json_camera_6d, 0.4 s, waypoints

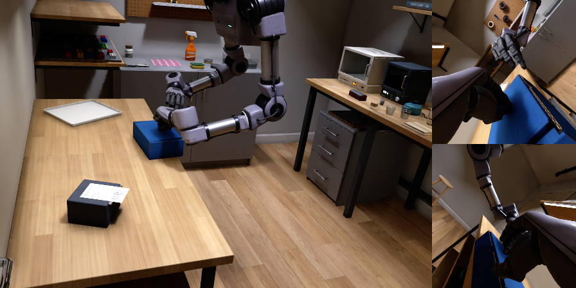R -170 -118 1624, -17 94 -28, 35 -21 -91, 43, tips 15 18 124, 23 76 125, 5 76 125, -11 40 66, -27 38 59. L -209 -59 1523, -50 59 64, 23 80 -55, 0, tips 14 -47 122, 21 -52 126, 5 -50 124, -12 -42 58, -27 -39 53. Base. Camera 1485, 11 -91 -40
{"right": {"position": [-0.170, -0.118, 1.624], "rotation": [0.921, 0.257, 0.292, 0.348, -0.211, -0.913], "gripper": 0.043, "thumb": [0.015, 0.018, 0.124], "index": [0.023, 0.076, 0.125], "middle": [0.005, 0.076, 0.125], "ring": [-0.011, 0.040, 0.066], "little": [-0.027, 0.038, 0.059]}, "left": {"position": [-0.209, -0.059, 1.523], "rotation": [0.838, 0.125, 0.531, 0.230, 0.801, -0.552], "gripper": 0.000, "thumb": [0.014, -0.047, 0.122], "index": [0.021, -0.052, 0.126], "middle": [0.005, -0.050, 0.124], "ring": [-0.012, -0.042, 0.058], "little": [-0.027, -0.039, 0.053]}, "base": [0.000, 0.000, 0.000]}

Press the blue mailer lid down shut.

{"right": {"position": [-0.154, -0.062, 1.616], "rotation": [0.804, 0.347, 0.482, 0.503, 0.034, -0.864], "gripper": 0.052, "thumb": [0.015, 0.014, 0.124], "index": [0.023, 0.080, 0.125], "middle": [0.005, 0.080, 0.125], "ring": [-0.012, 0.041, 0.065], "little": [-0.027, 0.038, 0.060]}, "left": {"position": [-0.208, -0.051, 1.528], "rotation": [0.838, 0.126, 0.531, 0.230, 0.800, -0.554], "gripper": 0.000, "thumb": [0.017, -0.062, 0.116], "index": [0.020, -0.039, 0.121], "middle": [0.005, -0.041, 0.121], "ring": [-0.012, -0.043, 0.056], "little": [-0.028, -0.040, 0.050]}, "base": [0.000, 0.000, 0.000]}
